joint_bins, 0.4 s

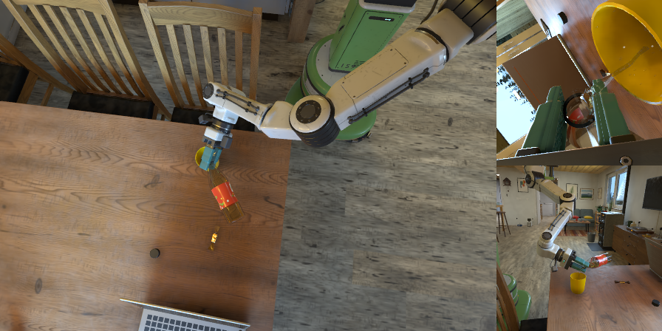R joints 45 70 114 69 -15 -92 165, 620 -547 126, 89 -25 -38, -27 38 -88, 29. Torso joints 525. Camera 796 -385 1022, -21 -3 -98, -13 99 -1

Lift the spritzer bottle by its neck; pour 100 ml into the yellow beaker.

114 131 121 144 124 138 119 0 128
